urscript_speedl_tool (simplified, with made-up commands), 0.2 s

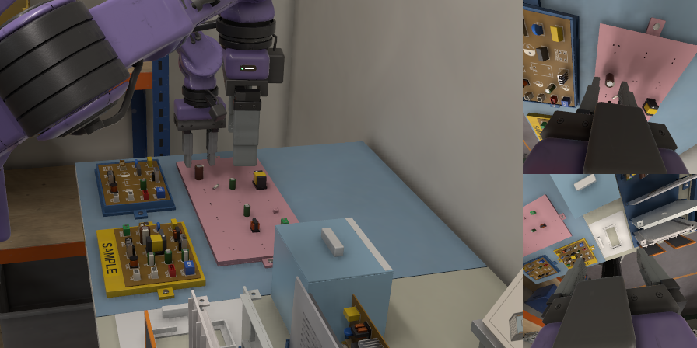R -8 369 861, 0 100 0, 9 0 -100, 94. L -97 630 1358, 0 100 0, 96 0 27, 36. Base. Camera 1484, 2 44 90, 100 -4 0

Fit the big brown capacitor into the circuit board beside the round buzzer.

right: speedl(in_tool([0.000, 0.000, 0.000, 0.00, 0.00, 0.00]), a=5)
right: rq_move(0)
left: speedl(in_tool([0.000, -0.001, 0.033, 0.00, 0.00, 0.00]), a=5)
left: rq_move(156)
set_base([0.000, 0.000, 0.00])
